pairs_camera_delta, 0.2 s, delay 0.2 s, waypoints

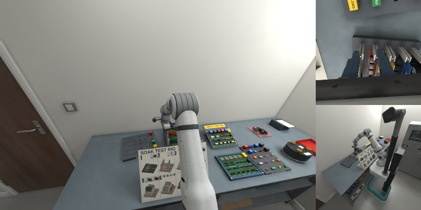R 58 232 876, 0 87 50, -22 -49 85, 32. Base. Camera 791, 0 -87 -49

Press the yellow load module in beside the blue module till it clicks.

position x=-43 y=+29 z=-13 rotation rx=-0.5 ry=+1.3 rz=+0.8 | base forward=+0 left=+0 turn_left=+0.0
